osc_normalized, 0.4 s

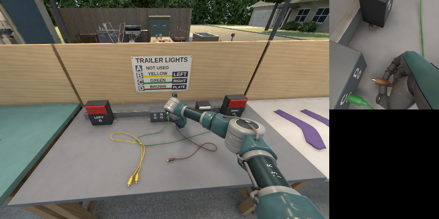R 718 -125 36, 40 31 -86, -2 -94 -35, 2, tips 18 34 106, 18 57 108, 7 45 63, -10 42 56, -22 42 51. Base. Camera 142 -10 591, 79 -6 -60, -8 -100 0

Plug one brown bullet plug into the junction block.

[0.116, 0.008, -0.011, 0.005, 0.037, -0.079, 1.00, 0.000, 0.000, 0.000, 0.000, 0.000, 0.000, 0.000, 0.000, 0.000, 0.000, 0.000, 0.000, 0.000, 0.000, 0.000, 0.000, 0.000, 0.000]
